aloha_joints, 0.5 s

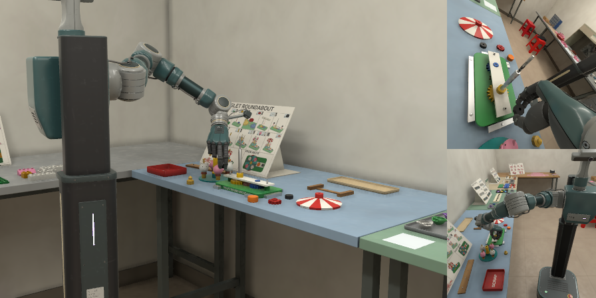R joints 105 23 116 98 38 66 -66, 166 -538 79, 0 -1 -100, -88 48 -1, 19, tips 16 30 124, 24 64 125, 6 64 125, -10 43 56, -22 41 51. Torso joints 656. Base. Camera -1556 307 424, 89 -44 -15, -44 -90 0
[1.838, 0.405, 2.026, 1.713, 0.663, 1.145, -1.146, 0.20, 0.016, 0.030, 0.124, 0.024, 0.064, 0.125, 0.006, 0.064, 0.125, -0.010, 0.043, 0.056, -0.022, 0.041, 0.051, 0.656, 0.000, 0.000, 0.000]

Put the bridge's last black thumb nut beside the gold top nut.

[1.808, 0.389, 2.152, 1.807, 0.880, 1.238, -0.830, 0.05, 0.017, 0.046, 0.119, 0.023, 0.056, 0.123, 0.006, 0.056, 0.122, -0.010, 0.043, 0.056, -0.021, 0.041, 0.051, 0.656, 0.000, 0.000, 0.000]
